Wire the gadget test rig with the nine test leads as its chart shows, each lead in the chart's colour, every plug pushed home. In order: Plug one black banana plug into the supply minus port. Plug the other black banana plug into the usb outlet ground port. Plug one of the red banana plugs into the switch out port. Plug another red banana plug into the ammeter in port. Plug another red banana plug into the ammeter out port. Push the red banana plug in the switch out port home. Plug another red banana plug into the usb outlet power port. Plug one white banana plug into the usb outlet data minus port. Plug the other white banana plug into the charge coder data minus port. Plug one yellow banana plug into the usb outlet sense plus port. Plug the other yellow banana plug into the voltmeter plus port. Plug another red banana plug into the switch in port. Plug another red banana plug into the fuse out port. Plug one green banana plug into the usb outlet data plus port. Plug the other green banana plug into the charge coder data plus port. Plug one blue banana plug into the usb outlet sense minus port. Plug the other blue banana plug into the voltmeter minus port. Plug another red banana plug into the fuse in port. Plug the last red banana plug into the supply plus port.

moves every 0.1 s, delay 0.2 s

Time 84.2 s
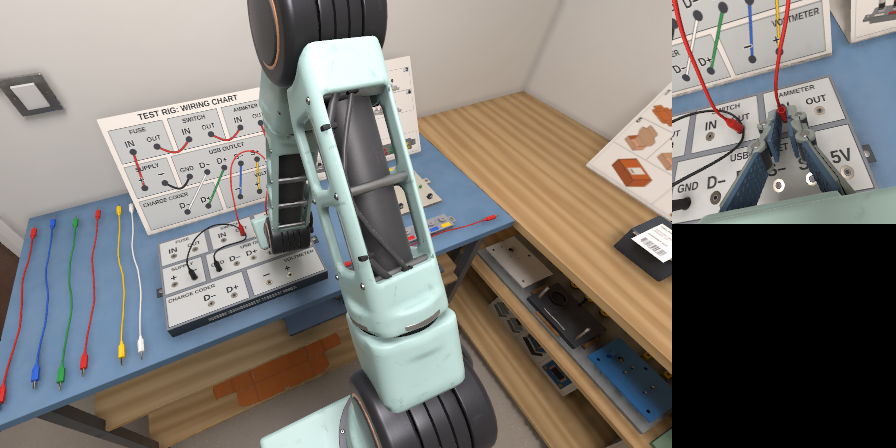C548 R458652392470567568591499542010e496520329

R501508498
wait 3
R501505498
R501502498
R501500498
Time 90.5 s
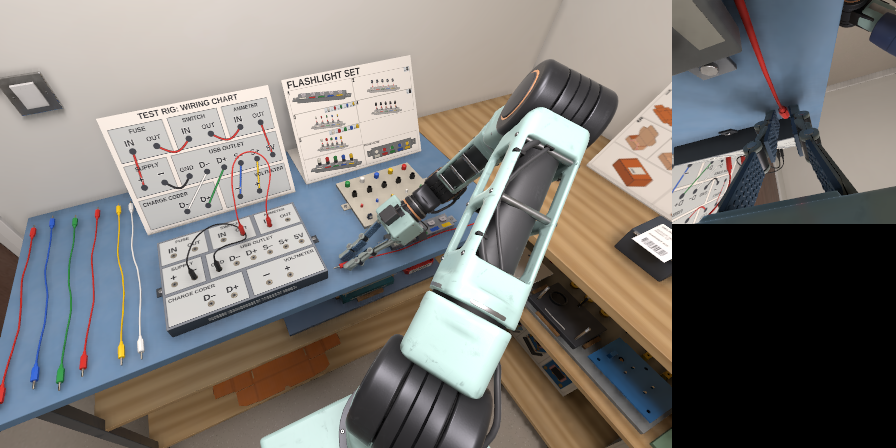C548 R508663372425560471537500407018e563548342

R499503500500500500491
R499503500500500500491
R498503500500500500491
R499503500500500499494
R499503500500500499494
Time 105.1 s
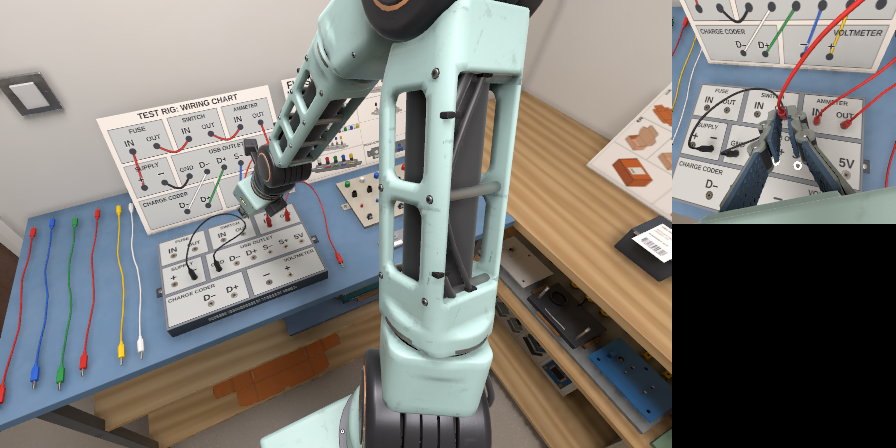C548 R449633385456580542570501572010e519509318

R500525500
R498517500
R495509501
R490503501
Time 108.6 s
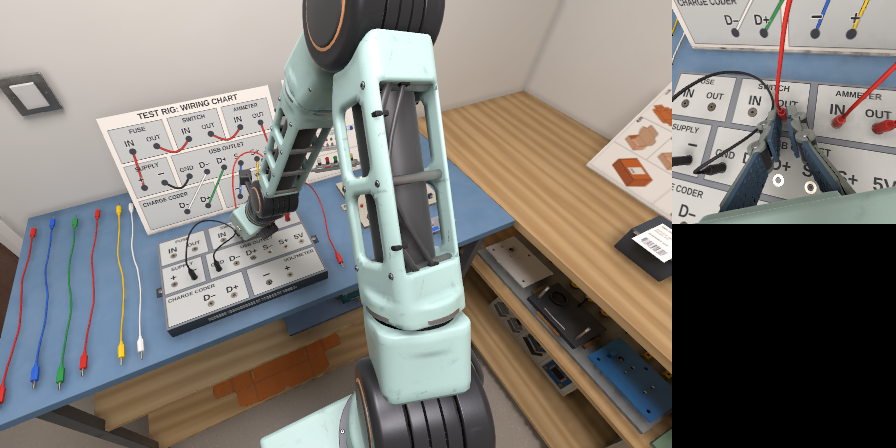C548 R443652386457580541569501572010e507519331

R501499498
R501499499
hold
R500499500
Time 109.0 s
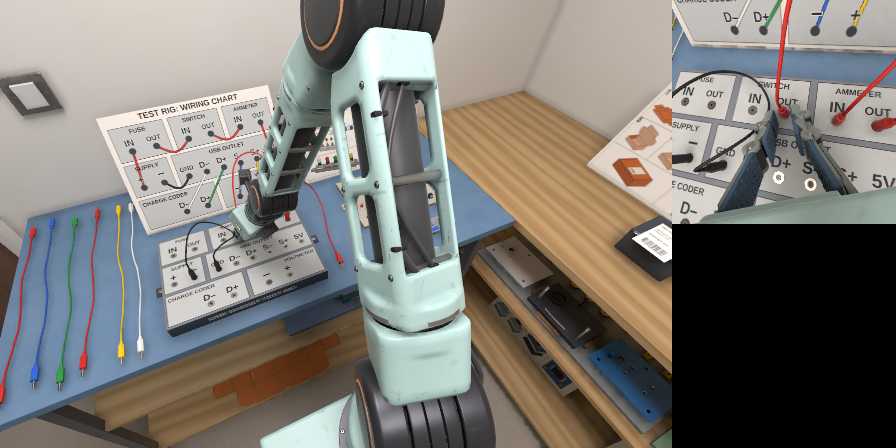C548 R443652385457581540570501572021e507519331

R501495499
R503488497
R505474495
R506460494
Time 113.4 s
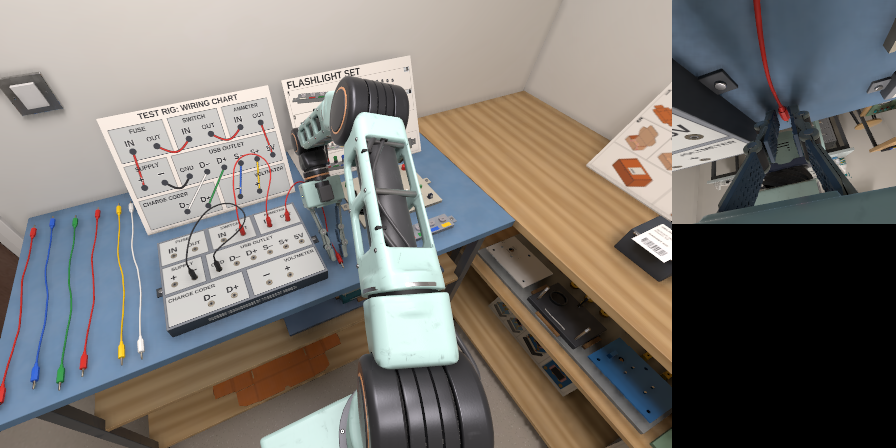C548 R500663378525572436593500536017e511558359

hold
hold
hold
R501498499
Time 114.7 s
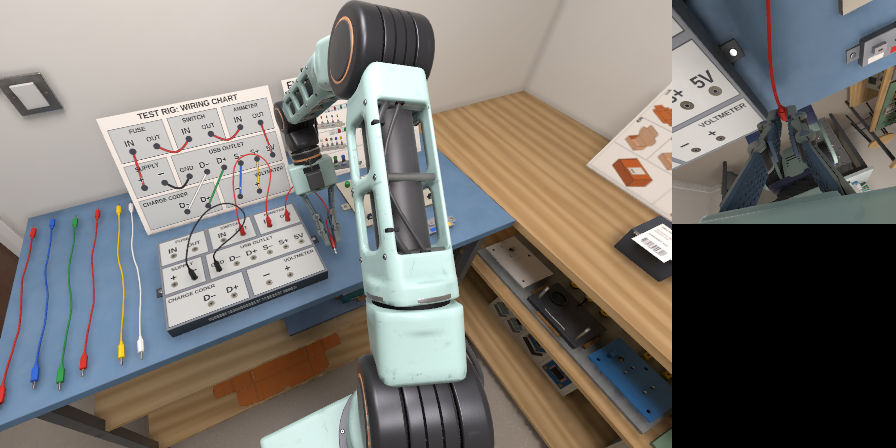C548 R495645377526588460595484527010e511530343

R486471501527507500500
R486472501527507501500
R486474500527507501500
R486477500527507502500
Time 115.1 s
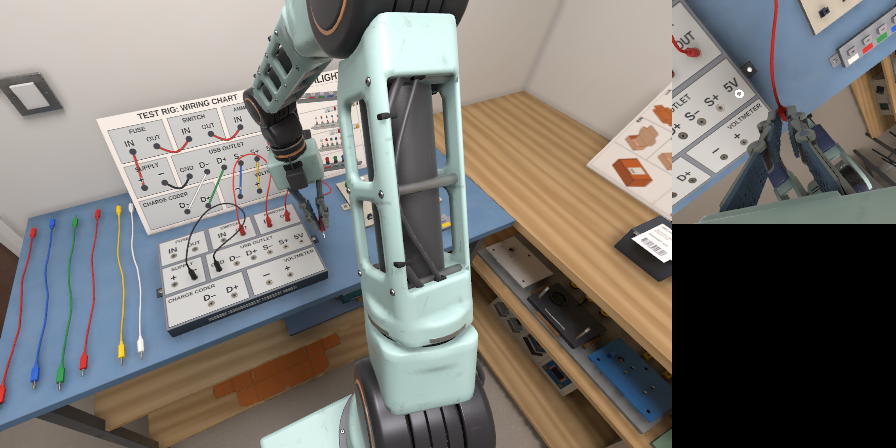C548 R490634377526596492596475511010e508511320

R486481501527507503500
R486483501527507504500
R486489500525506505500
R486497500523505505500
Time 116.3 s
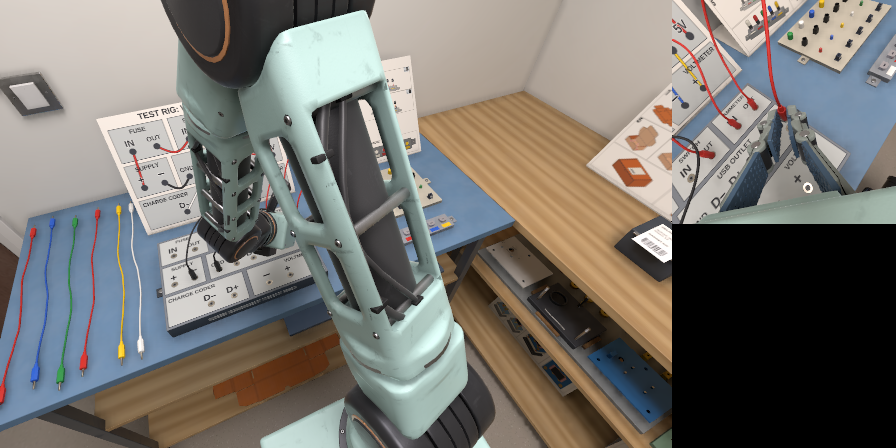C548 R477639378522570568596497473010e490509308

R500506500
R501502500
hold
R500500500
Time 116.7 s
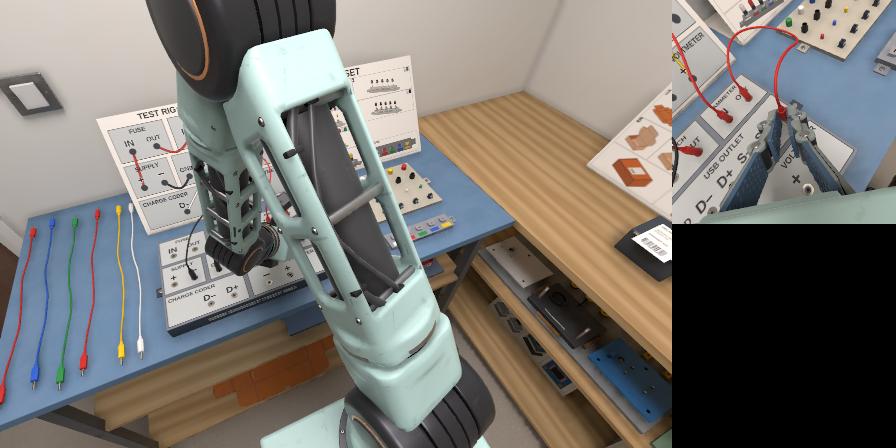C548 R476646378521570568596497473010e485514313

hold
hold
hold
hold
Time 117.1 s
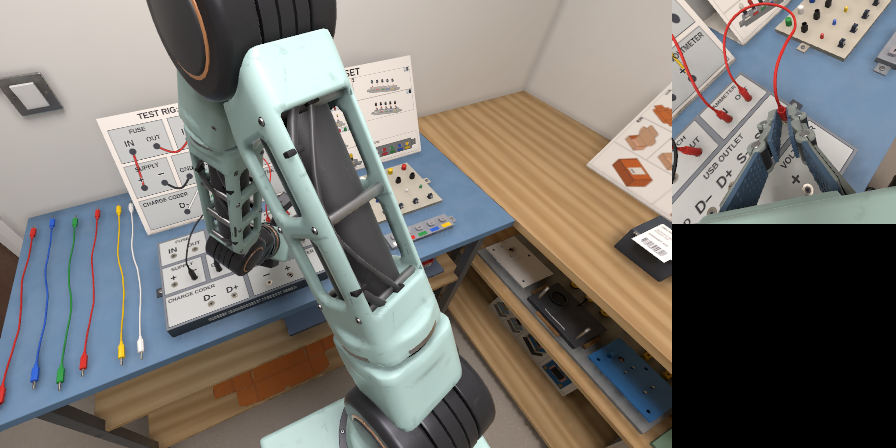C548 R477646378521570568596497473010e486514313

hold
hold
hold
hold
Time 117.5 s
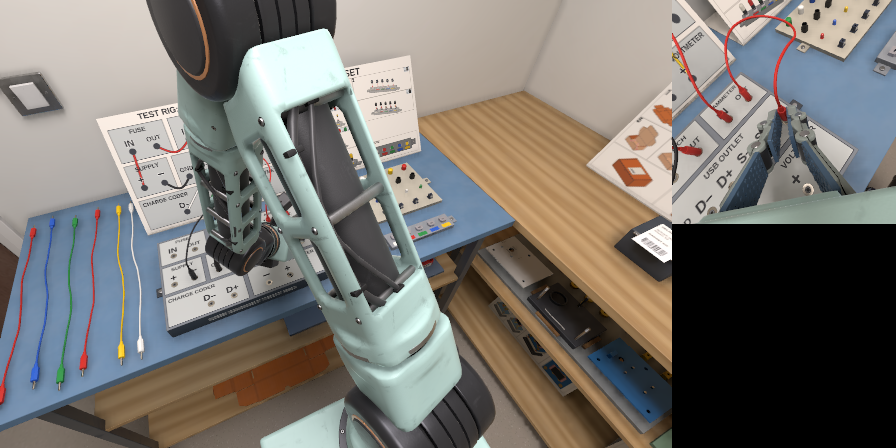C548 R477646378521570568596497473010e486514313

R501501501501500500500
R501502501502499501500
R500503501
R501505501
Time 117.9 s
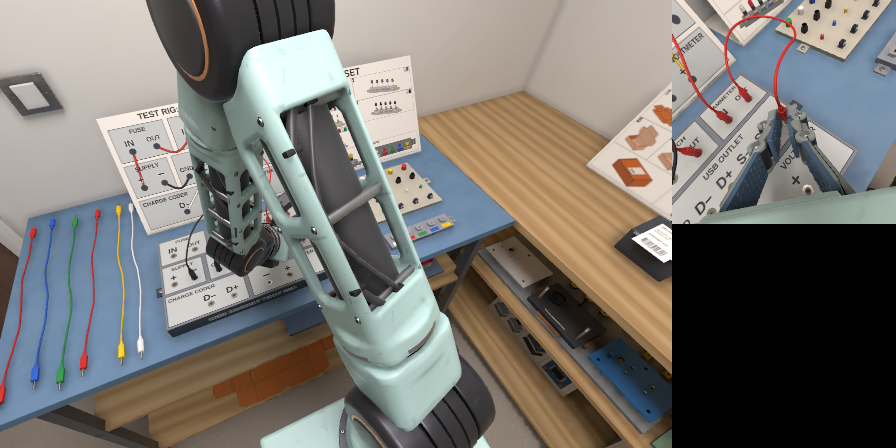C548 R477647378521569569596498473010e485514314

R501507500
R500509500
R500510500499500501500
R500512499
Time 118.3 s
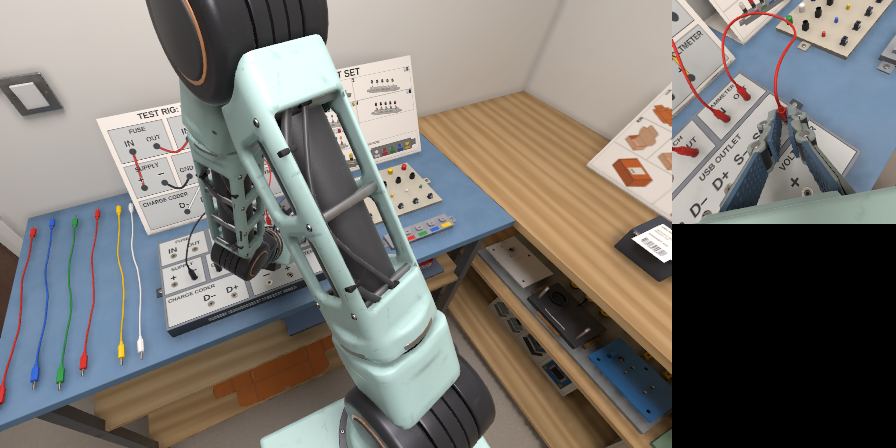C548 R477649378520569570596499474010e484516316

R500513498
R499511498498499500500
R500511498
R500507499
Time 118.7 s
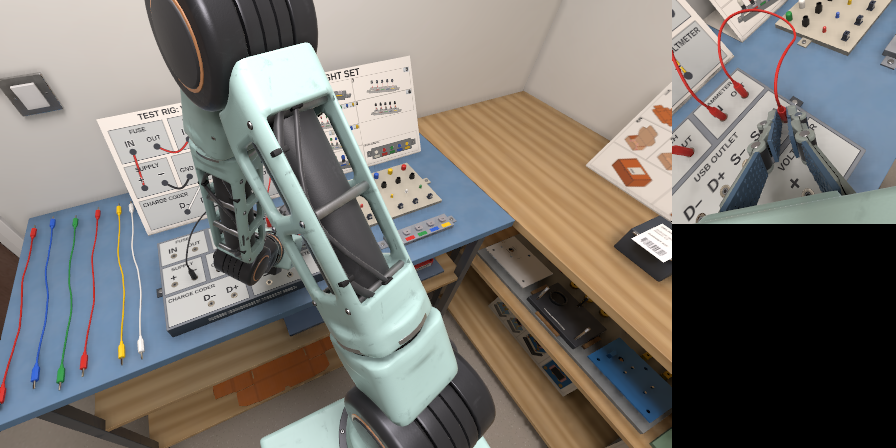C548 R477652379520568570596499474010e482518319

hold
hold
R500504498
R500501498
R500500498
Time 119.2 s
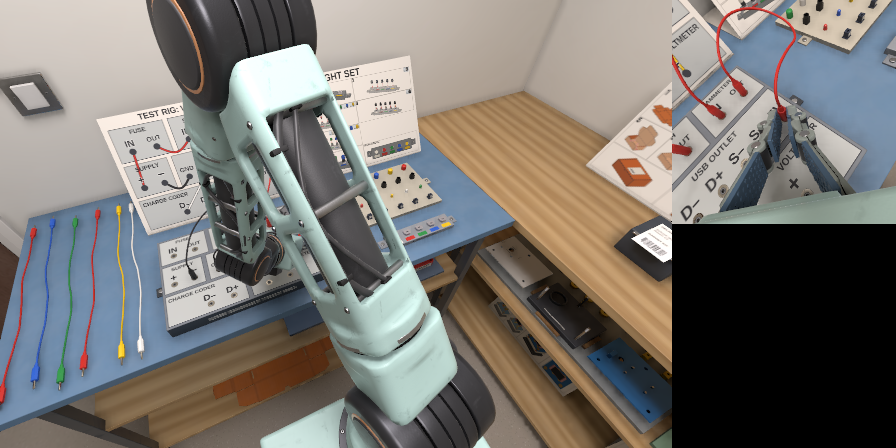C548 R477653379519569570597499474010e482519319

R500499498498500500510
hold
hold
hold
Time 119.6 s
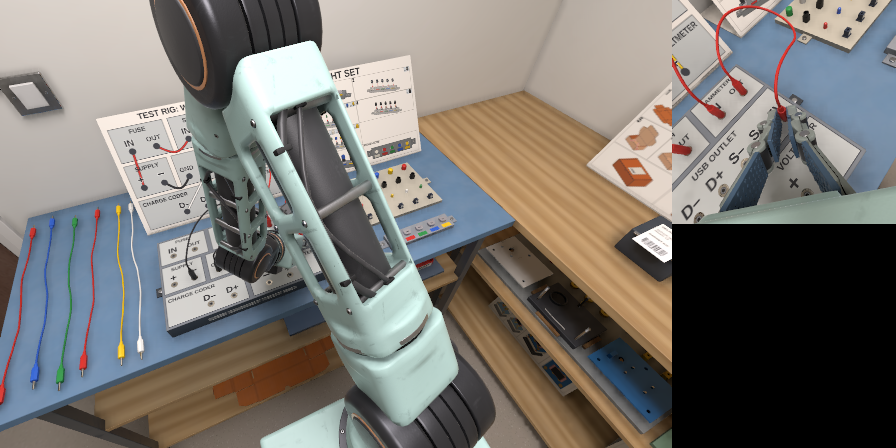C548 R477652378519570568597499474012e483518318

hold
R499496499
R499490497
R498479494
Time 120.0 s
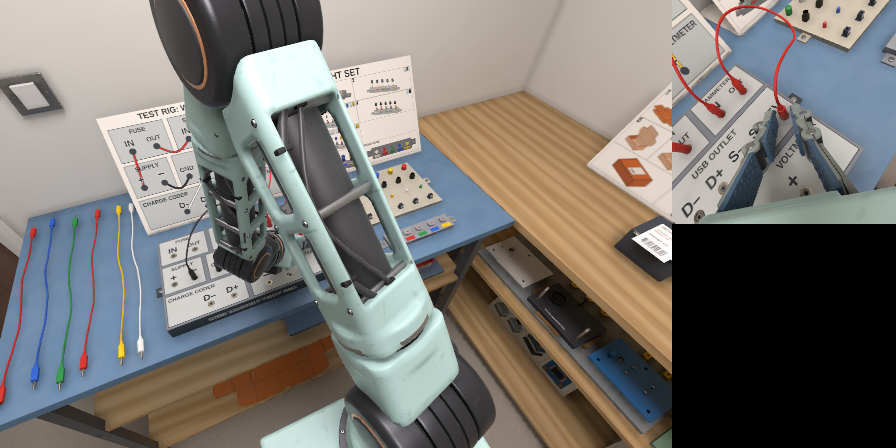C548 R477652378519571568597499474021e483518318

R498468492
R498457493
R499448495
R499444496
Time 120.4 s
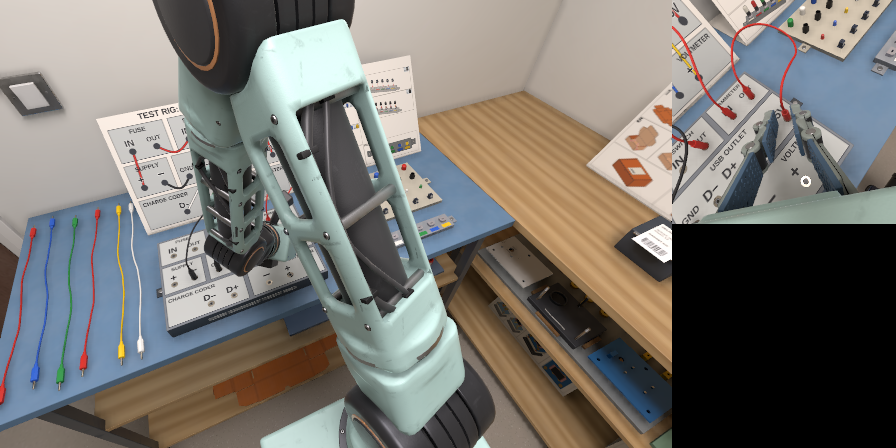C548 R476641375519571568597499474021e488511310

R500442498501501500500
R500447500
R500455501
R500467501
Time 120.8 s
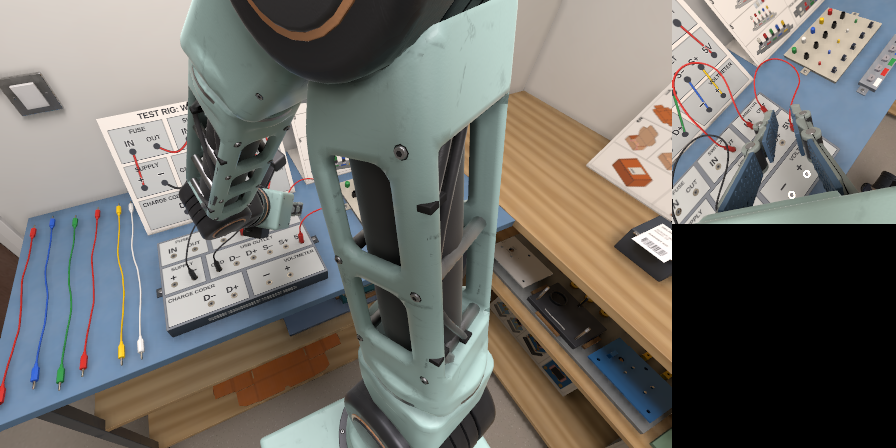C548 R476616373519570568597500474021e504500291

R500480501
R500491501
hold
hold
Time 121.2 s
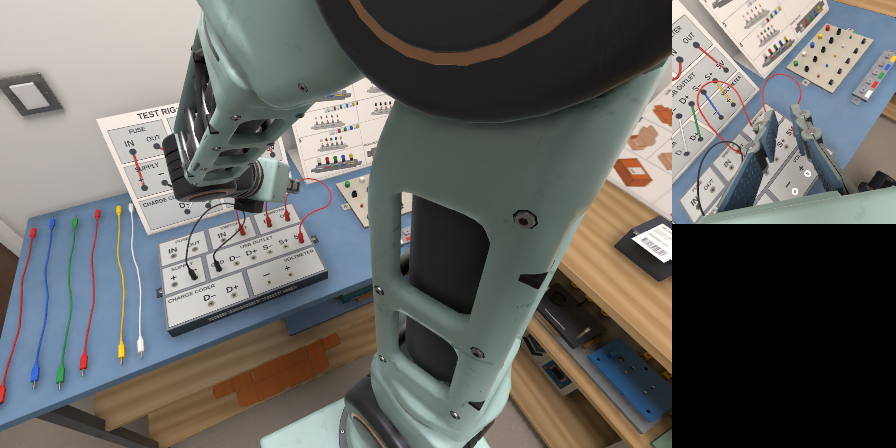C548 R475604374519571568597499474021e512497281

R500500500
hold
B500501500
B500504500
B500507500
B500510500
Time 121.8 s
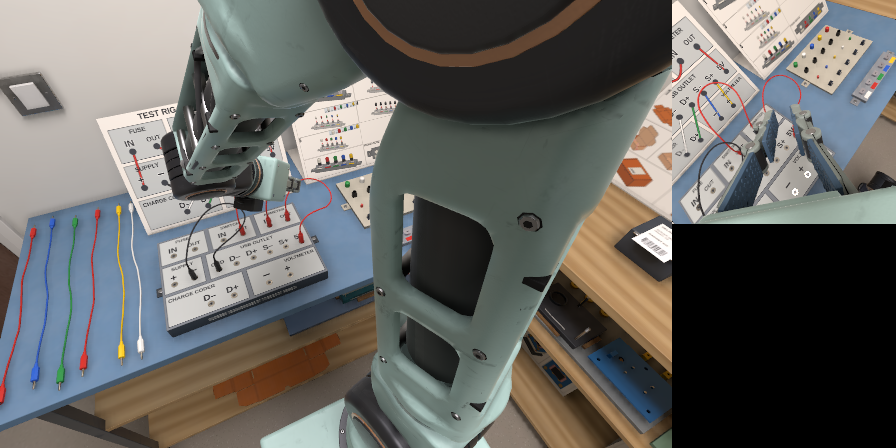C548 R476603374519570568596499474021e512497280

B500513500
B501516500
B501519500
B500521500
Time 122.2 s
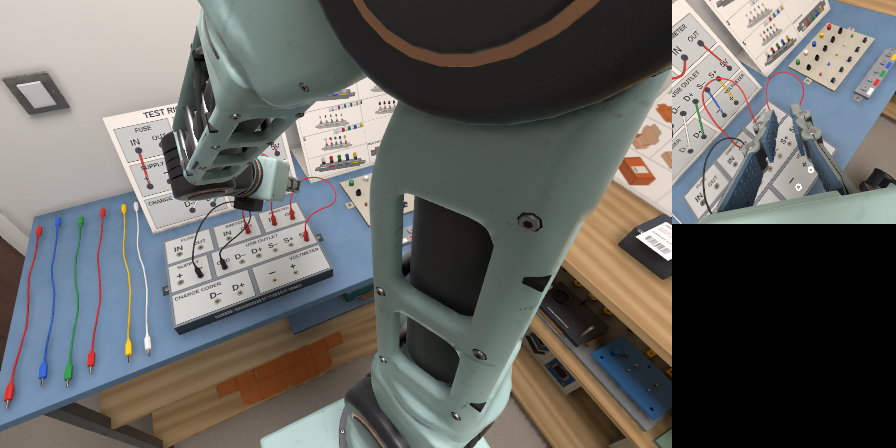C548 R476603374519570568596499474021e512497280

B500524500
B500526500
B501528500
B501529500
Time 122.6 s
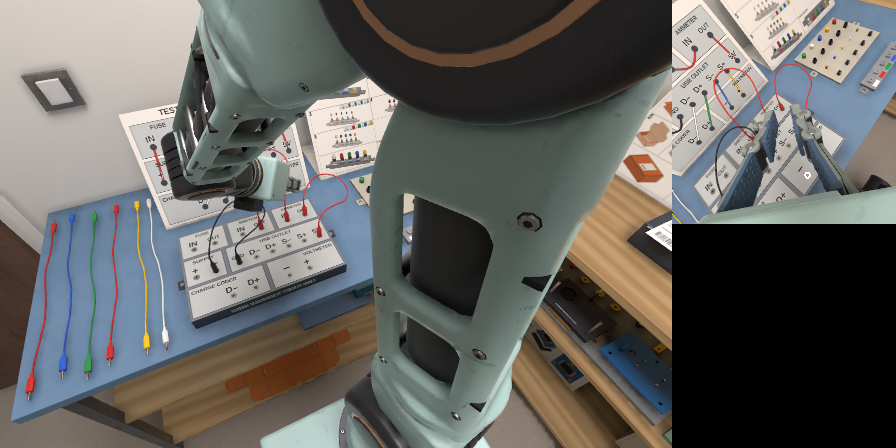C548 R476603374519570568596499474021e512497281

B501531500
B500533500
B500535500
B501536500
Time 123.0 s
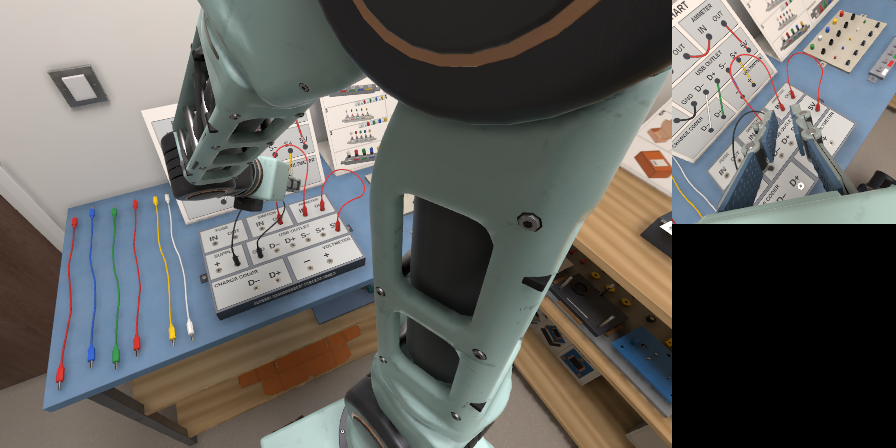C548 R476603374519570568596499474021e512497280

B501538500
B501538500
B501538500
B501538500
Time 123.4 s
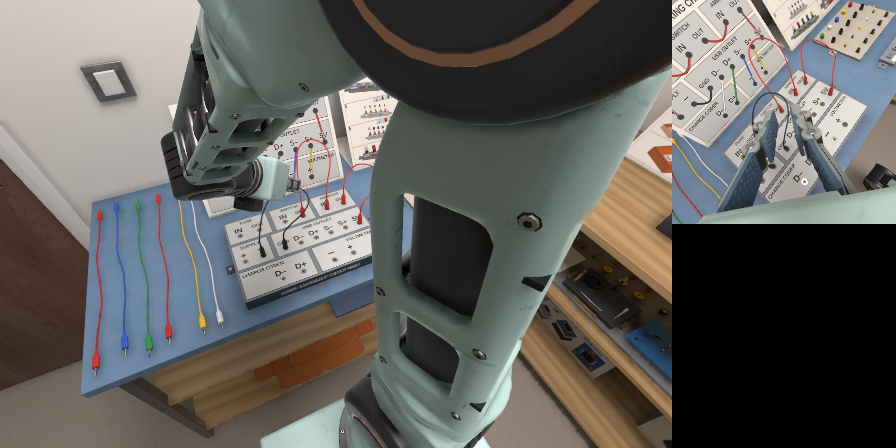C548 R476603374519570568596499474021e512497280

B500539500
B500539500
B501539500
B501537500
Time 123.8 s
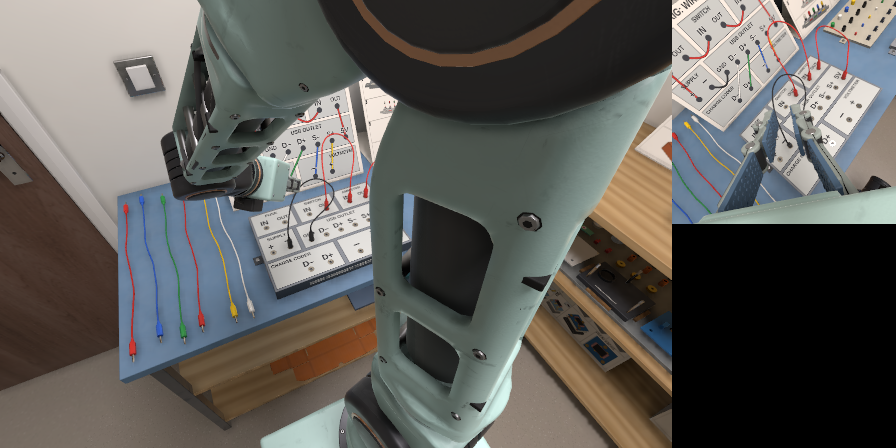C548 R476603374519570568596499474021e510497280

B501537500
B500536500
B500535500
B501534500
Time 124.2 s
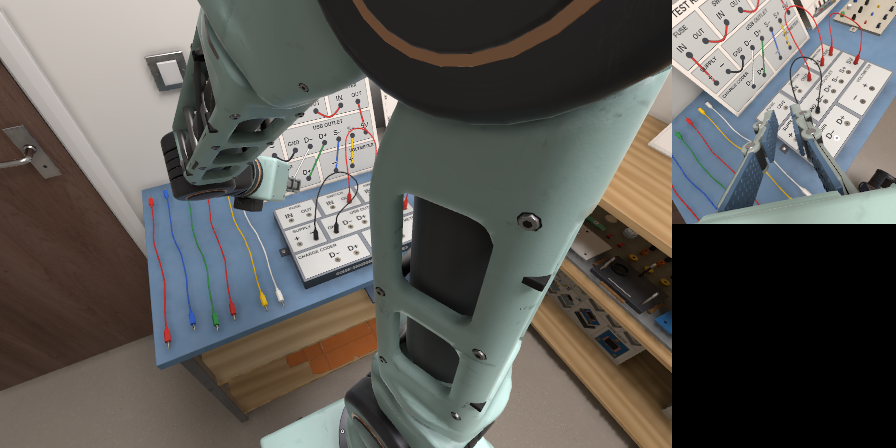C548 R476603374519570568596499474021e512497281

B501532500
B501530500
B500528500
B500526500
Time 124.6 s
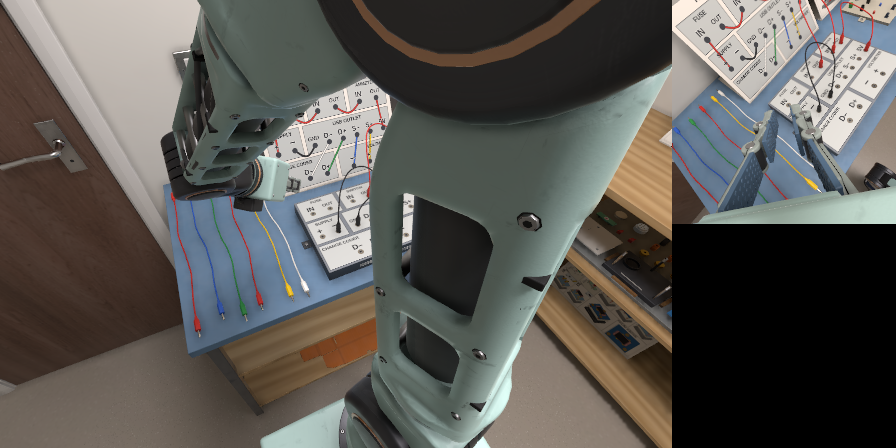C548 R476603374519570568596499474021e513497281

B500524500
B501521500
B501518500
B500516500
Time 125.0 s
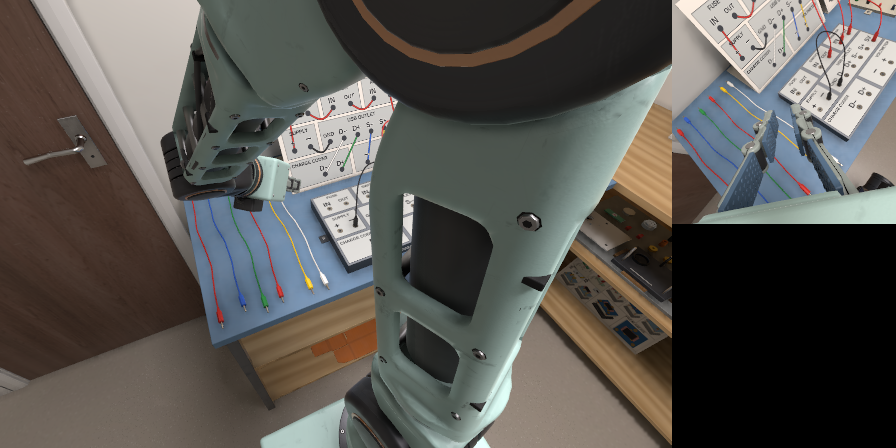C548 R476603374519570568596499474021e512497281

B500513500
B500510500
B500507500
B500505500
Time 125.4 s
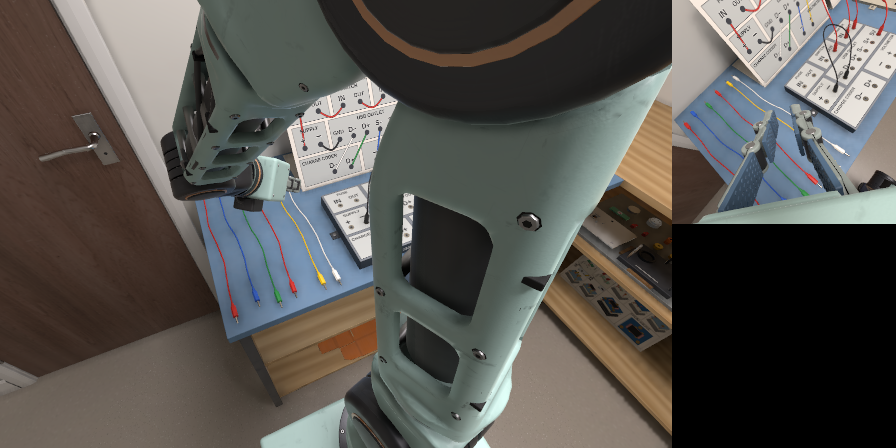C548 R476603374519570568596499474021e513497281

hold
hold
hold
R499501504499496497500
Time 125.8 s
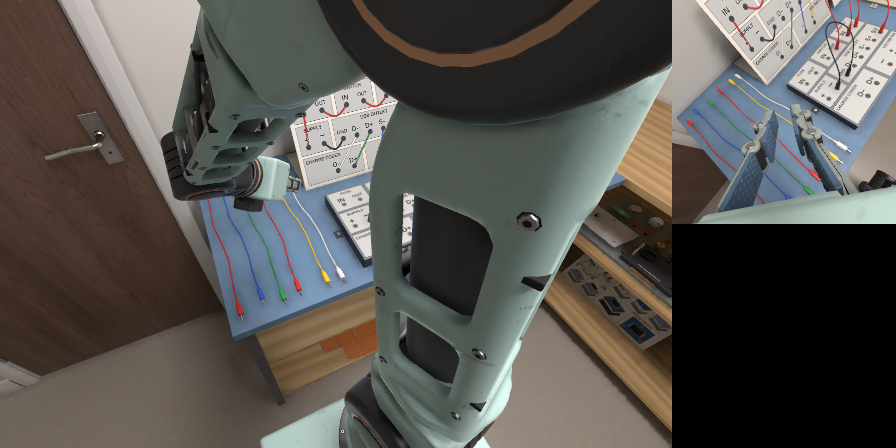C548 R476603374519570568596499474021e512497281

R498503509498492493500
R497506515497486488500
R495508521497479484500
R494510526496475480500
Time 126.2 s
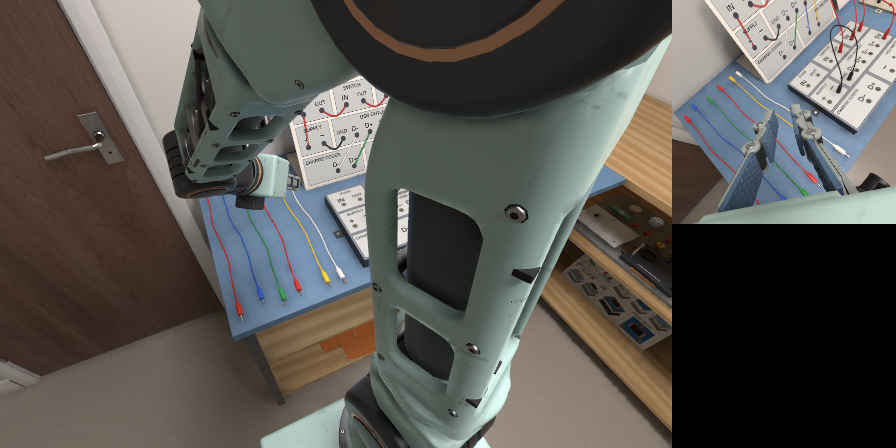C548 R475604376519570568598494479021e511498282

R493510529496473478500
R492510529496472477500
R493510529497471477500
R493510529498471477500
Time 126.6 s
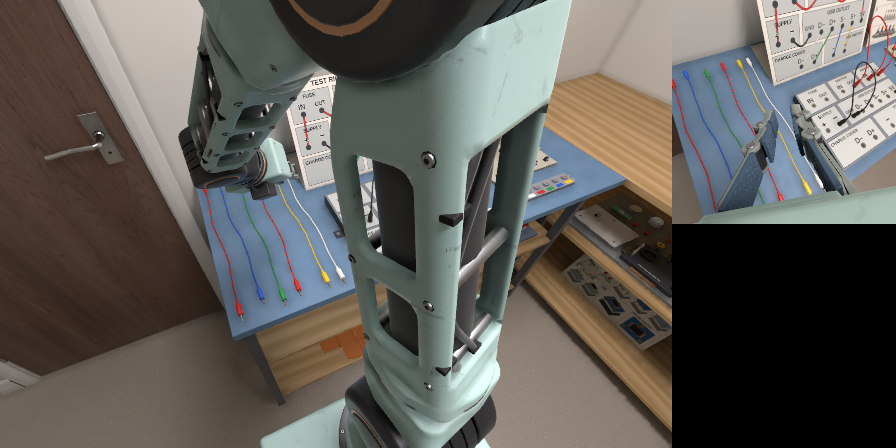C548 R473608386514570570593465515021e507499290

R494510529498472477500
R493511528499472476500
R493512528500472476500
R493515526500472476500
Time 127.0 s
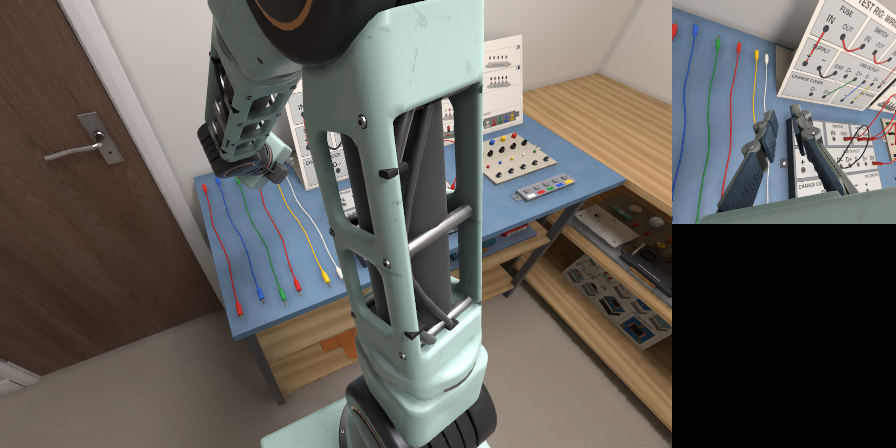C548 R470612398509569572565441548021e502502300

R494517525500472476500
R494519523501473476500
R495521522502473476500
R495522522502473475500
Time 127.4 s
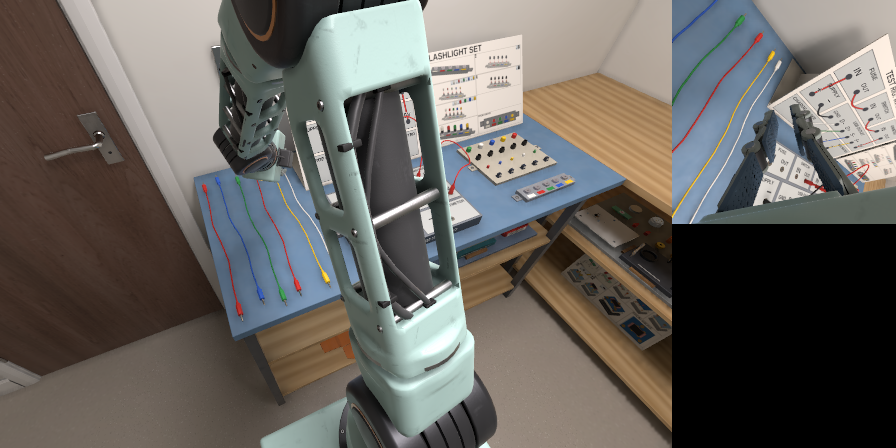C548 R467620411503568574508426567021e498507310

R495522522502473475500
R493523521503473475500
R495522522504473475500
R494522522504473475500
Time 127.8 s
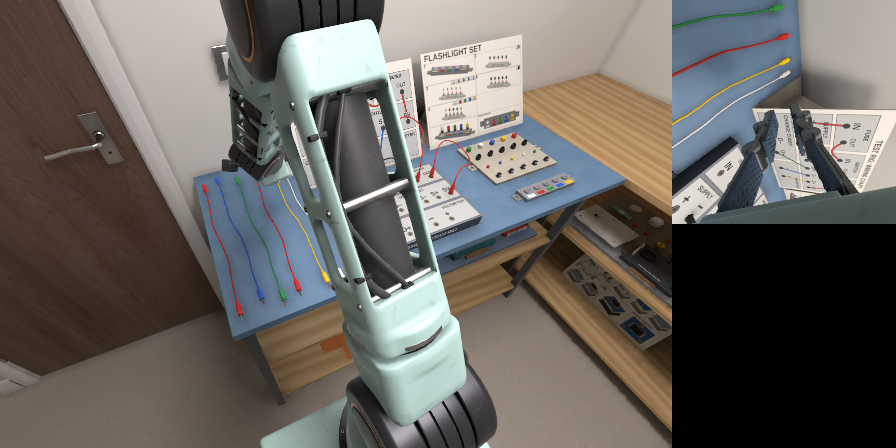C548 R464629421498566575454432558021e493515320

R495522522504474475500
R495522522505475475500
R494522521506475475500
R494520520506476476500
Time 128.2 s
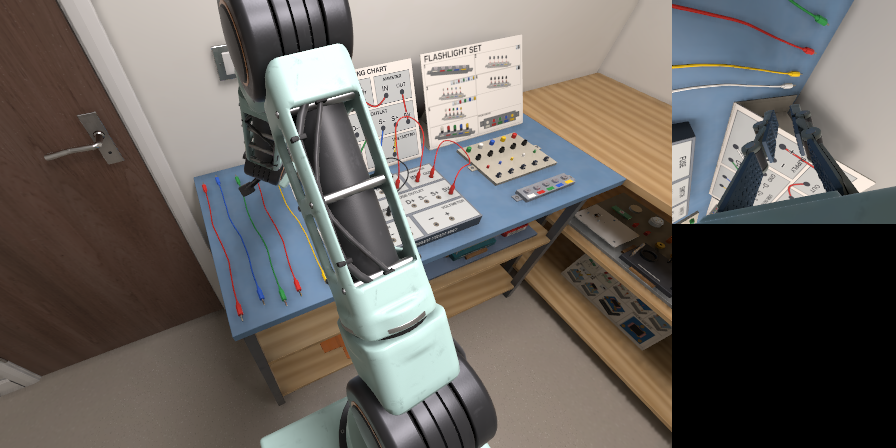C548 R462639431492564577414457527021e489524330

R495518517505479479500e502520518
R497513513504485485500e509515517
R499508508503491491500e509509512
R498503504502495496500e506504506
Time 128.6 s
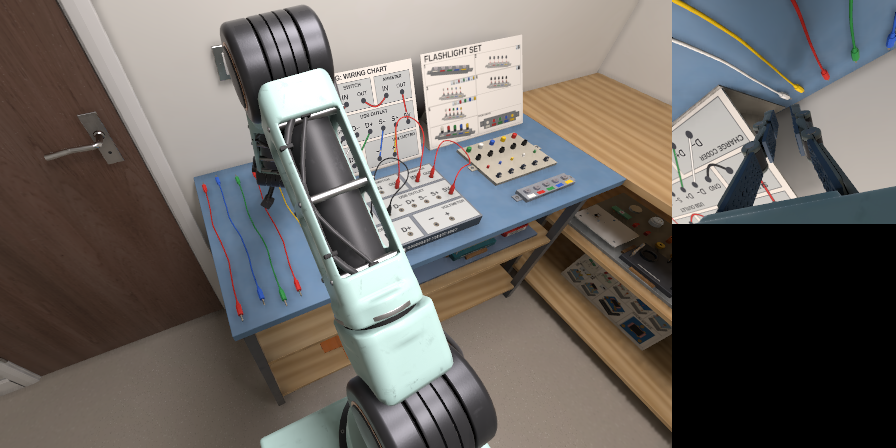C548 R460648440487561578401491491021e487533338

Re503501502
R500499500500500500500
hold
hold
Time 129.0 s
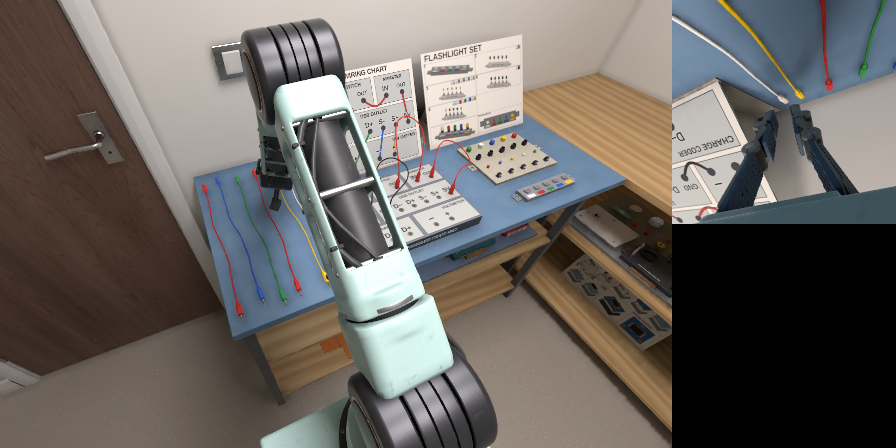C548 R459651442486560579402500482021e489536341

R500504506
R498507514
R497513524
R496517531e503527519
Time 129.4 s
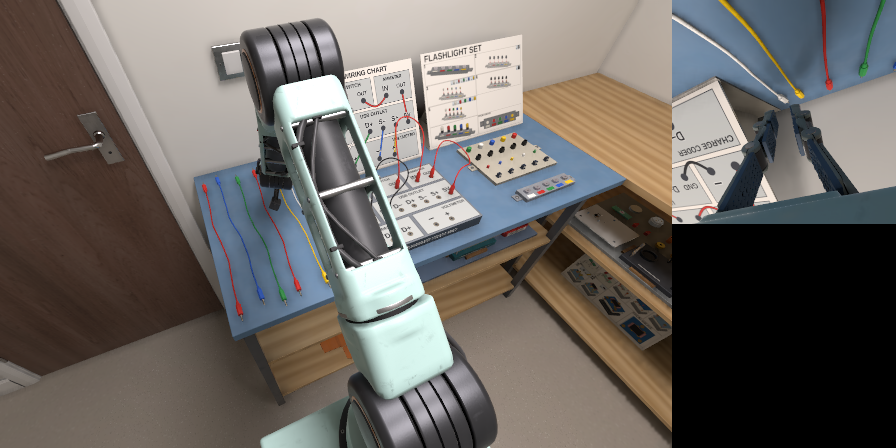C548 R459651443486560579402500482021e489537341

R497519531500501500500e503530519
R497519527e498529514
R497516518
R498511510
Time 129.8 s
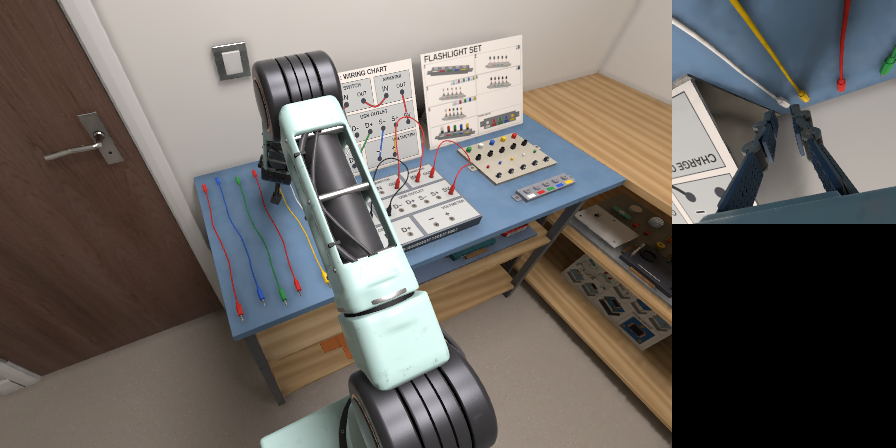C548 R457658455487561578401500483021e488547348

R500506504
R500503501
hold
hold
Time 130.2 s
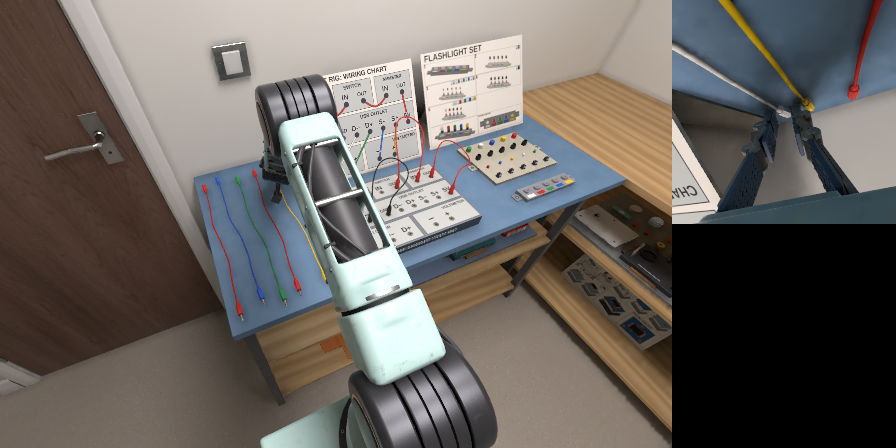C548 R457663461487560579401500483021e487554351

R500503501500500500490
R500503501500500500490
R500503500499500500481
hold
hold
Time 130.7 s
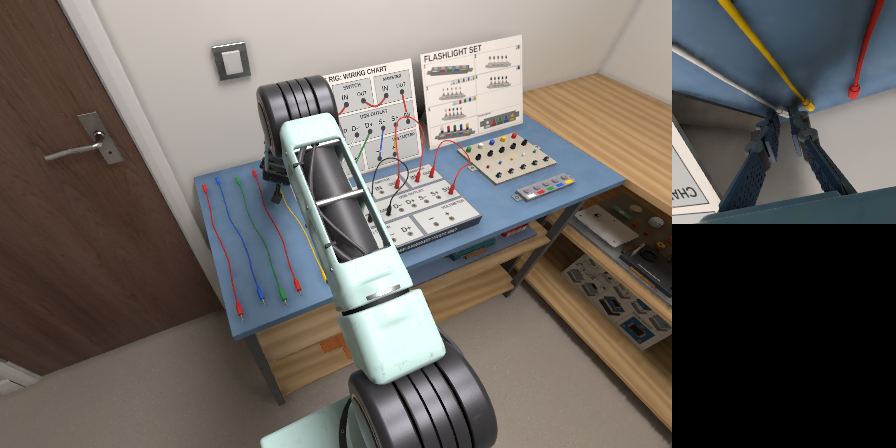C548 R457663461486560579401500483012e488555351

hold
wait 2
R500498499
R501492497
R503482492499503504500
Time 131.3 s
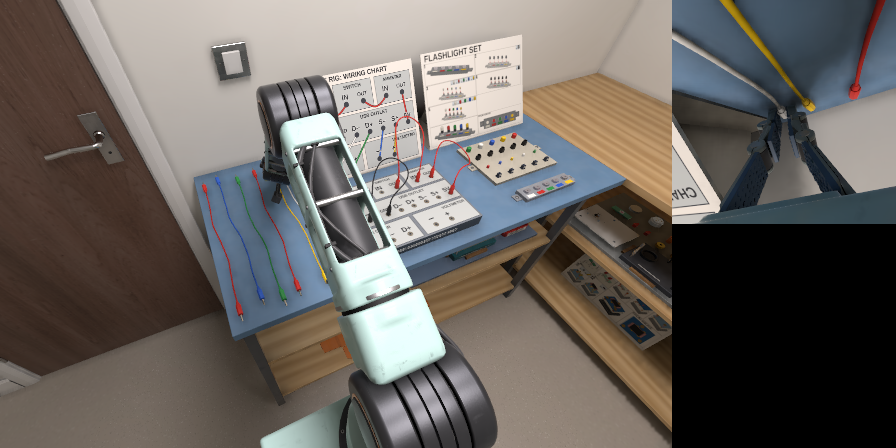C548 R457663461486560579401500483010e488555351

R508476483497506509500
R515475470494510516500
R519475459491514522500
R522476451489517525500
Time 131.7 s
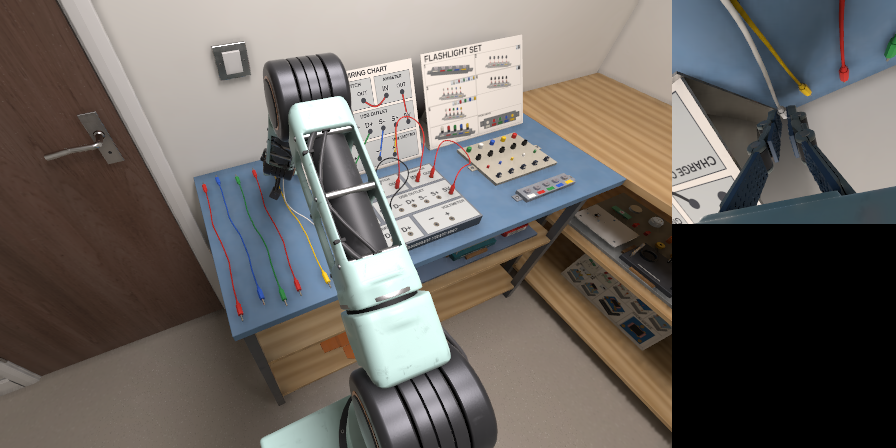C548 R459655455486561578401490490010e491547349

R524478447488518527500
R526478444487520528500
R526478444487520528500e558470472
R526478443486521527500e554472466
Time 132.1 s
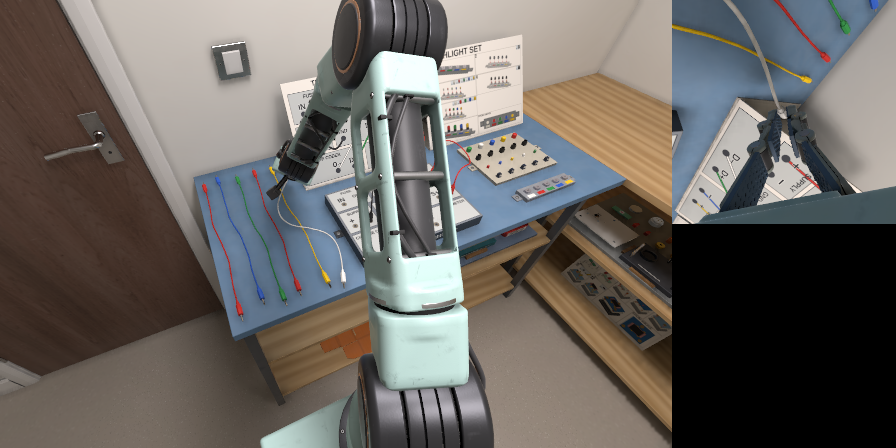C548 R470645433481567572414454520010e513529342

R527479445485522526500e547474460
R529480452485521525500e541477457
R532480459485521525500
R540480472484523525500
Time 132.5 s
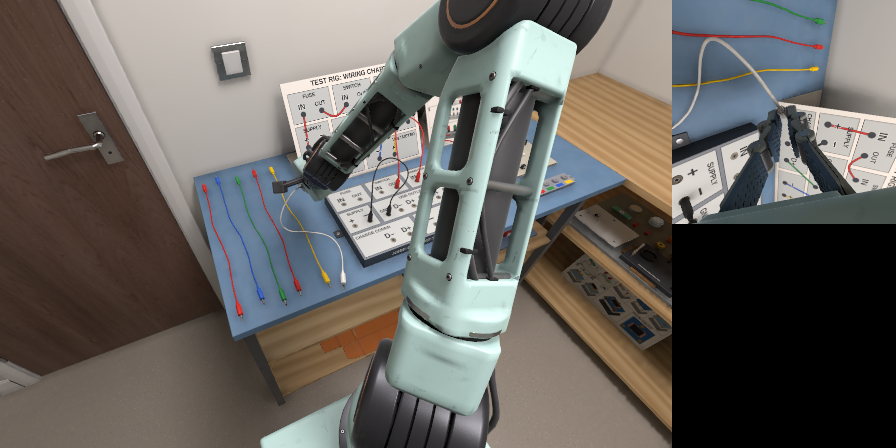C548 R482635409475572565449433555010e535516327

R547481487483523524500
R554481499482524524500
R558481507482524524500e494488477
R561483510482525523500e485491490
